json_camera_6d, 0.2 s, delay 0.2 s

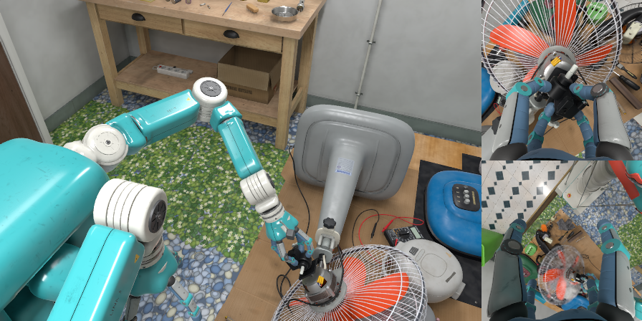R -135 220 632, 0 75 66, 38 -61 69, 126, tips 0 -73 123, 72 0 123, 0 72 123, -72 0 123. L 146 242 1018, 49 83 27, -43 50 -75, 33, tips 0 25 122, 29 0 122, 0 -22 123, -32 0 122. Camera 1776, 0 -74 -67
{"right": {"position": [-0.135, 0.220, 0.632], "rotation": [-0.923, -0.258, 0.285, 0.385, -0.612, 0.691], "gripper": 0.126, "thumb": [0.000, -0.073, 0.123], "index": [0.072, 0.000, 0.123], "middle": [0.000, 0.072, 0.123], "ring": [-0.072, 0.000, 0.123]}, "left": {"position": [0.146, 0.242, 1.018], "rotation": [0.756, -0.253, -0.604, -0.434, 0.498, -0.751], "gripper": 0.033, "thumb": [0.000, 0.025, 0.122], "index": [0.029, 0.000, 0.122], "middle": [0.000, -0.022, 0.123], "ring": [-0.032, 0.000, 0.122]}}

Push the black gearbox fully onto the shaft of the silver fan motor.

{"right": {"position": [-0.135, 0.220, 0.632], "rotation": [-0.923, -0.258, 0.285, 0.384, -0.613, 0.690], "gripper": 0.126, "thumb": [0.000, -0.073, 0.123], "index": [0.072, 0.000, 0.123], "middle": [0.000, 0.072, 0.123], "ring": [-0.072, 0.000, 0.123]}, "left": {"position": [0.150, 0.247, 1.019], "rotation": [0.755, -0.253, -0.604, -0.434, 0.498, -0.751], "gripper": 0.018, "thumb": [0.000, -0.008, 0.099], "index": [-0.013, 0.001, 0.093], "middle": [-0.003, 0.021, 0.086], "ring": [0.015, 0.001, 0.090]}}
